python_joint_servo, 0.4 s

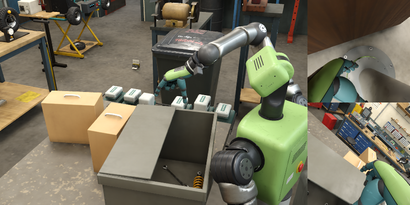R joints 135 15 -89 108 93 -70 70, 400 112 1314, 13 7 -99, 85 50 15, 69, tips 16 -10 124, 15 104 124, 6 44 74, -10 40 66, -22 40 59. L joints -29 6 -14 65 33 -31 24, 70 98 452, -42 -62 -66, -69 -26 68, 96, tips 15 12 123, 21 -106 124, 4 -106 125, -13 -107 122, -28 -105 102. Camera -305 916 1911, 61 -61 -50, -72 -69 -3
right.servo_j([2.352, 0.268, -1.551, 1.878, 1.621, -1.221, 1.226])
right.gripper.move(0.069)
right.move_thumb(0.016, -0.010, 0.124)
right.move_index(0.015, 0.104, 0.124)
right.move_middle(0.006, 0.044, 0.074)
right.move_ring(-0.010, 0.040, 0.066)
right.move_little(-0.022, 0.040, 0.059)
left.servo_j([-0.499, 0.101, -0.240, 1.140, 0.581, -0.540, 0.419])
left.gripper.move(0.096)
left.move_thumb(0.015, 0.012, 0.123)
left.move_index(0.021, -0.106, 0.124)
left.move_middle(0.004, -0.106, 0.125)
left.move_ring(-0.013, -0.107, 0.122)
left.move_little(-0.028, -0.105, 0.102)

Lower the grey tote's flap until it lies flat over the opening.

right.servo_j([2.359, 0.253, -1.523, 1.793, 1.711, -1.271, 1.142])
right.gripper.move(0.072)
right.move_thumb(0.015, -0.013, 0.123)
right.move_index(0.016, 0.106, 0.123)
right.move_ring(-0.010, 0.041, 0.067)
right.move_little(-0.021, 0.039, 0.059)
